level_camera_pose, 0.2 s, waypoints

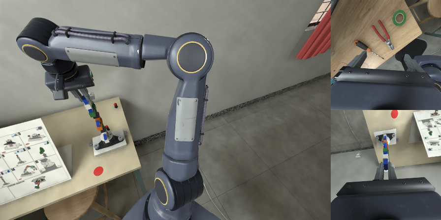R -279 355 383, -9 96 25, -94 0 -34, 11. L -444 481 -347, 0 100 0, 41 0 91, 110. Base. Camera 715, 0 74 67, 100 0 0
R430589346491596525406500466011 L389620163500600500541500591110 B500500500

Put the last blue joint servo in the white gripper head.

R430589346491596525406500466000
